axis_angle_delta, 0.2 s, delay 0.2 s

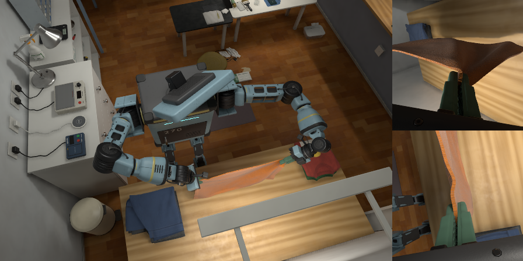R 370 23 1122, 0 42 -91, 100 0 0, 3. L 375 461 1118, 0 -70 -71, 32 67 -67, 3. Base. Camera 704 -69 2414, -43 10 -90, 23 97 -1

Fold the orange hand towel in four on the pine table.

right position: -1.6 -0.4 -1.4; rotation: -0.78 0.23 0.58 0.9; gripper: 0.0
left position: -1.6 0.5 -1.3; rotation: 0.14 0.64 0.75 1.7; gripper: 0.0
base: 0.0 0.0 0.0
